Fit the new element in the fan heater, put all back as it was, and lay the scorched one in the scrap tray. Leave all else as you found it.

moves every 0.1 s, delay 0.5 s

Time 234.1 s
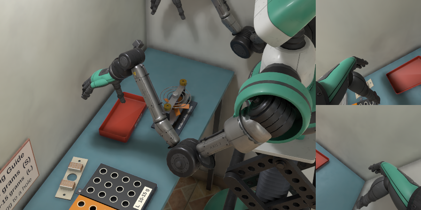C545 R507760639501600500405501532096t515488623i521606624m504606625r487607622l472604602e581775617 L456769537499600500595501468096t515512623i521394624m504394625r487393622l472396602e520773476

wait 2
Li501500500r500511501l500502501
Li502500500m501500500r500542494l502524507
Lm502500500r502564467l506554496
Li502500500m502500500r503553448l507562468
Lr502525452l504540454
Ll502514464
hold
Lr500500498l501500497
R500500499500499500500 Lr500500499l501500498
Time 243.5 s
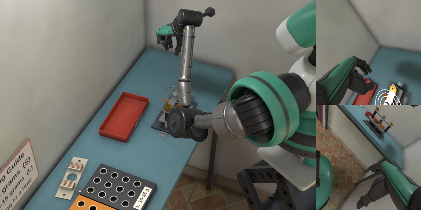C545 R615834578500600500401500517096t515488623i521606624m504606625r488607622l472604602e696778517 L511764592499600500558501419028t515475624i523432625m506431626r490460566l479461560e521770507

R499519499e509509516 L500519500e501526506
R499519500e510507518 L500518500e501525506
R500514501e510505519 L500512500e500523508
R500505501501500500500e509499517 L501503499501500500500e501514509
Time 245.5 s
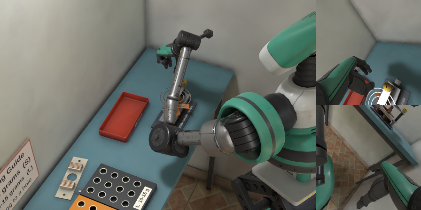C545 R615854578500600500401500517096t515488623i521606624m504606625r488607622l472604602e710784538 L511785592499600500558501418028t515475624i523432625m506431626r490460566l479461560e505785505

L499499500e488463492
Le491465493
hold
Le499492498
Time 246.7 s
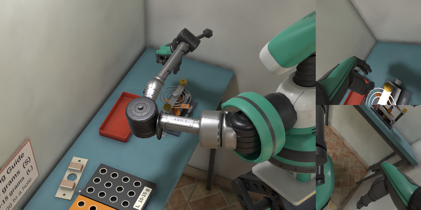C545 R615855578500600500401500517096t515488623i521606624m504606625r488607622l472604602e710784538 L511785592500600500558501419028t515475624i523432625m506431626r490460566l479461560e488752495

L508500497500518500500
L508502497500518500500
L507503497500519500500
L507503498501519499500
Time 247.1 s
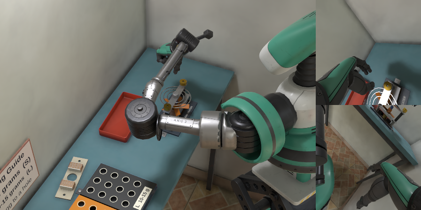C545 R615854578500600500401500517096t515488623i521606624m504606625r488607622l472604602e710784538 L512784592499600500550500413028t515475624i523432625m506431626r490460566l479461560e488752494

L507504498500518499500
L506505497500518500500
L506505497500518500500e499500495
L506505498500518500500e499500497
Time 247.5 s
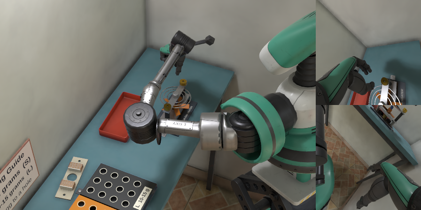C545 R615854578500600500401500517096t515488623i521606624m504606625r488607622l472604602e710784538 L515784590499600500525500403028t515475624i523432625m506431626r490460566l479461560e487753490

L505506498500519500500e500502499
L505506498500519500500
L505506498500518500500
L504507499500518499500
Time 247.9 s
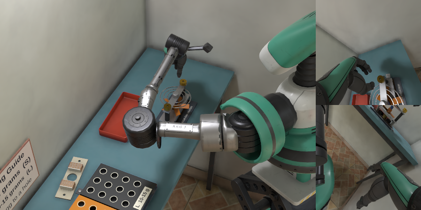C545 R615854578500600500401500517096t515488623i521606624m504606625r488607622l472604602e710784538 L518786589499600501497501400028t515475624i523432625m506431626r490460566l479461560e487754487

L503508499500519499500
L501510499500516500500
L500513500500508500500
L500513500500502500500t500495500i500503500m500505500
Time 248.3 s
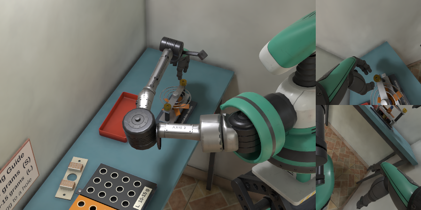C545 R615854578500600500401500517096t515488623i521606624m504606625r488607622l472604602e710784538 L520789588499600501469500405028t515475624i523432625m506431626r490460566l479461560e487755487

L500511500i500509500
L500508500t500495500i500509500m500506500
Lt501500500i500504500m500506500
Lt501499500i500501500m500503500
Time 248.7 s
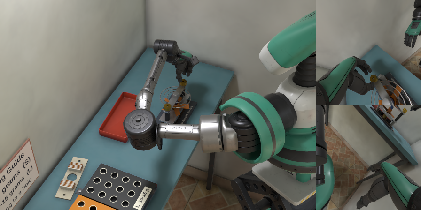C545 R615855578500600500401500517096t515488623i521606624m504606625r488607622l472604602e710784538 L522793588500600501445500416028t515475624i523432625m506431626r490460566l479461560e487757488

Lt501493498i499504498m500502498l500500499
Lt502486496i499507498m500504497r500500497l501500497
Lt502483495i499509497m500505497
Lt501488497i499507498m500504498r500500497
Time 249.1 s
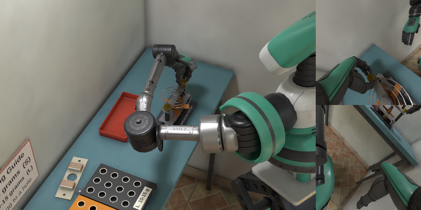C545 R615854578500600500401500517096t515488623i521606624m504606625r488607622l472604602e710784538 L521797588500600501444501417021t514472625i524436626m506436626r490460566l479461560e488759488

Lr500500497l501499497
hold
Lt502489497m500504499r500500497
Lr500499497l500500498
L500500499
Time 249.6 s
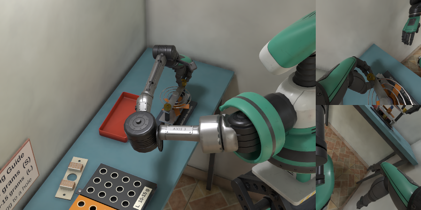C545 R615855578500600500401500517096t515488623i521606624m504606625r488607622l472604602e710784538 L521798588500600501444500417018t515471624i524436625m506438625r490460564l479461558e488759488

Lr500499497l500500498
hold
Li499508498r500499498l500499498
Lt502488497
Lt502485496i499509497m500506498r500499499
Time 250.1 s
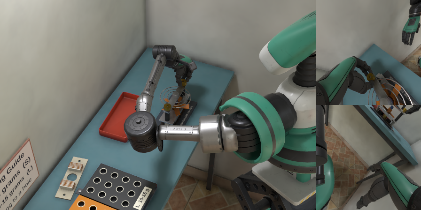C545 R615854578500600500401500517096t515488623i521606624m504606625r488607622l472604602e710784538 L521798588500600501444500417018t514471624i524437625m506438625r490460560l479460554e488759488

L501499499500492500500t502484495i498510497m500507497r499499499l500499499
L501499499500481500500
L501499499500469501500t503484495l500499500
L501499499500458501500t504484495i499510497r500499500
L501499500500452500500
L500499500500451500500e502499514
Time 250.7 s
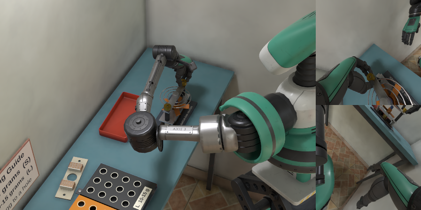C545 R615855578500600500401500517096t515488623i521606624m504606625r488607622l472604602e710784538 L521798588500600501444500417018t514470624i524436626m506438625r490458556l478459551e488759488

L501499500500451500500
L501499500500450500500t505484495
L501499500500450501500
L501499500500451501500t504487497i498509498m499506498e516503542
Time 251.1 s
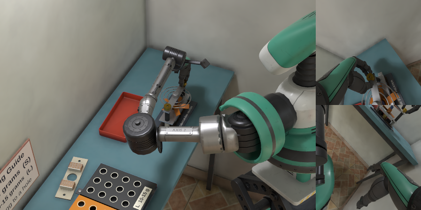C545 R615855578500600500401500517096t515488623i521606624m504606625r488607622l472604602e710784538 L522798588499600500484500401018t513470624i524437625m506437625r490457556l478458551e487758486

L501499500500459501500t501494499i499504499m500502499
L501499500500470501500t499500500i500499500m500499500e513499527
L500499500500482500500t499501500
L500499500t500502500i500498500m500498500
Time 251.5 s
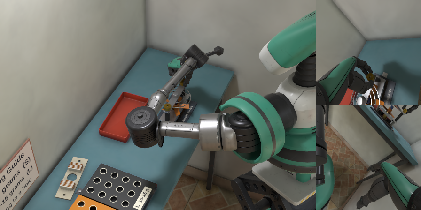C545 R615855578500600500401500517096t515488623i521606624m504606625r488607622l472604602e710784538 L522798588500600500554500416017t513470624i524437625m507437625r490457556l478458551e489759495

Lt501502500i500498500m500498500
hold
hold
Lt501500500i500499500m500499500r500501502l500501501
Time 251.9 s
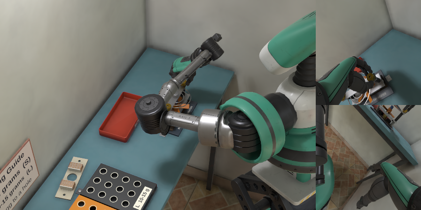C545 R615855578500600500401500517096t515488623i521606624m504606625r488607622l472604602e710784538 L522797588500600501592501461019t513471624i524436626m506437625r490457556l478458551e495761509

Lm500499500r500500504l501502505
L500500500500508500500t501500500i499499500r500501504l500501503
L500500500500519500500t501500500l501502505
L499500499500532500500r500503504l501501504e486492474
L500500499500542500500r500502504
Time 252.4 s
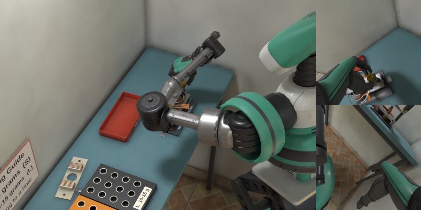C545 R615855578500600500401500517096t515488623i521606624m504606625r488607622l472604602e710784538 L522797588500600501594500467024t513473624i525434626m506434625r490457556l478458551e496760510

L500499499500547500500r500501504
L500499500500549500500r500500502l500500502
L500499500500550500500r500500502e491493467
L500499500500549499500
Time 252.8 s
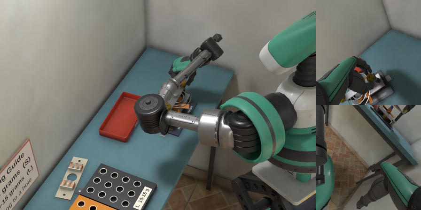C545 R615855578500600500401500517096t515488623i521606624m504606625r488607622l472604602e710784538 L522797588500600500586500449025t514473624i524433626m506433625r490458560l478460556e494760507

L499499500501549499500
L499499500501549499500
L499499500500549499500
L500499501500549499500
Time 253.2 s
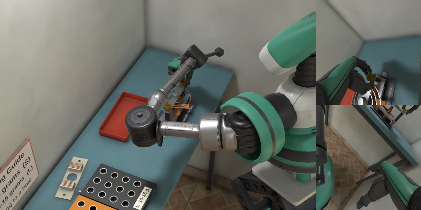C545 R615854578500600500401500517096t515488623i521606624m504606625r488607622l472604602e710784538 L522798588499600499532500405025t515473624i524433626m506433625r490460565l479461559e488758492

L500500501500549499500
L500500501500549499500
L501499500500549500500e512500539
L501499500500550500500
